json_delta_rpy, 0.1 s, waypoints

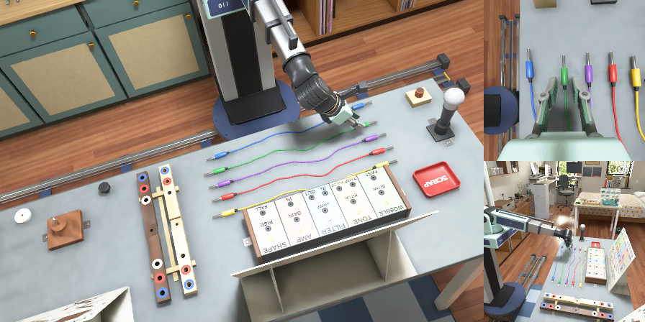R 660 191 841, 0 60 -80, 100 0 0, 26. Base. Camera 1392 -210 1903, -56 3 -83, 26 96 -14

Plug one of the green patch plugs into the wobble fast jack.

{"arm": {"position": {"x": 0.0, "y": 12.2, "z": -18.1}, "rotation": {"roll": -0.1, "pitch": -0.2, "yaw": -0.8}}, "base": {"forward": -0.1, "left": -0.2, "turn_left": 0.0}}
